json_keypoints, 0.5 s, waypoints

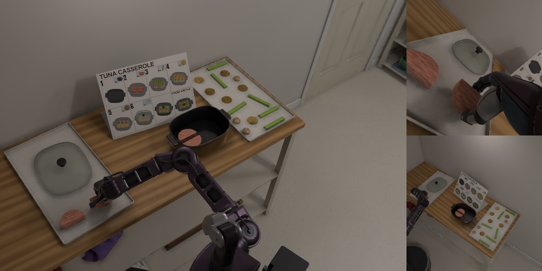R 604 -40 61, 0 0 -100, 95 -32 0, 41, tips 13 10 105, 20 64 106, 5 64 105, -8 34 48, -18 35 43. Base. Camera -148 472 1398, 36 -56 -74, -80 -60 6
{"arm": {"points": [604.3, -39.8, 180.7, 575.2, -30.4, 60.8, 633.2, -49.7, 60.7], "thumb": [12.9, 10.2, 104.6], "index": [19.7, 63.9, 105.5], "middle": [5.1, 64.0, 105.2], "ring": [-8.2, 34.1, 48.4], "little": [-18.3, 35.0, 43.3]}, "base": [0.0, 0.0, 0.000]}

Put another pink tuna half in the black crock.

{"arm": {"points": [584.2, -141.4, 233.1, 562.1, -134.3, 113.2, 605.9, -148.9, 113.1], "thumb": [13.7, 25.9, 102.7], "index": [18.9, 56.6, 104.5], "middle": [4.9, 55.6, 103.2], "ring": [-8.2, 35.3, 47.3], "little": [-17.9, 34.4, 43.6]}, "base": [-0.1, 0.1, 0.000]}
